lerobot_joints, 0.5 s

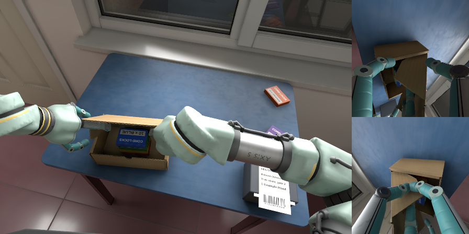R joints 87 50 -83 131 -142 91 93, 487 -152 117, 47 23 -85, -74 63 -23, 0, tips 0 -7 146, 7 1 145, -8 5 147. L joints 104 33 -105 125 -136 74 110, 497 52 120, 45 -28 -84, 80 54 25, 70, tips 0 42 147, 36 -21 147, -39 -23 146. Torso joints 201. Base. Camera 193 -183 620, 58 1 -81, 6 -100 2
{"right_j1.pos": 87.2, "right_j2.pos": 49.5, "right_j3.pos": -83.5, "right_j4.pos": 130.7, "right_j5.pos": -141.9, "right_j6.pos": 91.1, "right_j7.pos": 93.2, "right_grip.pos": 0, "right_thumb_x.pos": 0.0, "right_thumb_y.pos": -6.5, "right_thumb_z.pos": 145.6, "right_index_x.pos": 7.0, "right_index_y.pos": 1.1, "right_index_z.pos": 145.1, "right_middle_x.pos": -8.0, "right_middle_y.pos": 5.5, "right_middle_z.pos": 147.4, "left_j1.pos": 104.2, "left_j2.pos": 33.1, "left_j3.pos": -104.9, "left_j4.pos": 124.8, "left_j5.pos": -135.5, "left_j6.pos": 73.5, "left_j7.pos": 110.4, "left_grip.pos": 49, "left_thumb_x.pos": 0.0, "left_thumb_y.pos": 41.7, "left_thumb_z.pos": 146.6, "left_index_x.pos": 36.1, "left_index_y.pos": -20.9, "left_index_z.pos": 146.6, "left_middle_x.pos": -39.1, "left_middle_y.pos": -23.0, "left_middle_z.pos": 146.3, "t1.pos": 201.2, "forward.pos": 0.0, "left.pos": 0.0, "turn_left.pos": 0.0}

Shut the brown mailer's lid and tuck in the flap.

{"right_j1.pos": 87.0, "right_j2.pos": 49.5, "right_j3.pos": -83.5, "right_j4.pos": 130.6, "right_j5.pos": -141.8, "right_j6.pos": 91.0, "right_j7.pos": 93.1, "right_grip.pos": 5, "right_thumb_x.pos": 0.0, "right_thumb_y.pos": 6.6, "right_thumb_z.pos": 138.1, "right_index_x.pos": -10.6, "right_index_y.pos": -5.4, "right_index_z.pos": 133.8, "right_middle_x.pos": 12.3, "right_middle_y.pos": -7.5, "right_middle_z.pos": 133.0, "left_j1.pos": 110.1, "left_j2.pos": 38.5, "left_j3.pos": -101.7, "left_j4.pos": 122.3, "left_j5.pos": -115.5, "left_j6.pos": 79.9, "left_j7.pos": 101.1, "left_grip.pos": 48, "left_thumb_x.pos": 0.0, "left_thumb_y.pos": 42.3, "left_thumb_z.pos": 146.3, "left_index_x.pos": 36.2, "left_index_y.pos": -21.5, "left_index_z.pos": 146.5, "left_middle_x.pos": -36.1, "left_middle_y.pos": -21.1, "left_middle_z.pos": 146.2, "t1.pos": 201.2, "forward.pos": 0.1, "left.pos": -0.1, "turn_left.pos": 0.0}
